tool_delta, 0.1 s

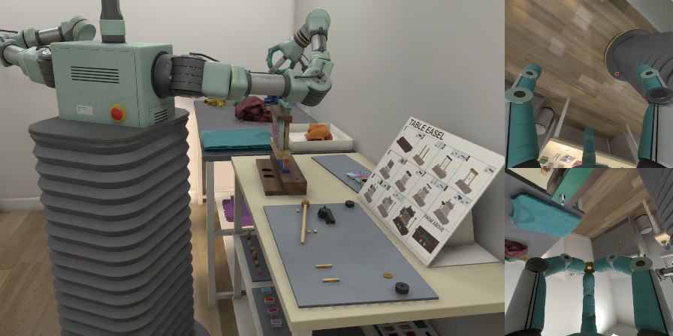R 72 181 1585, -61 70 37, -79 -46 -41, 15, tips 0 -15 132, 14 8 132, -14 8 132. L -608 290 1610, 0 100 -1, 94 0 -33, 142, tips 0 82 146, 72 -41 146, -72 -41 146. Base. Camera 571, 1 33 94, 100 -2 0

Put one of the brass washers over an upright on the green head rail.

R513472514531532515485t500503499i495497497m505497497 L500500500500500500500t500500501i499500500m500500500
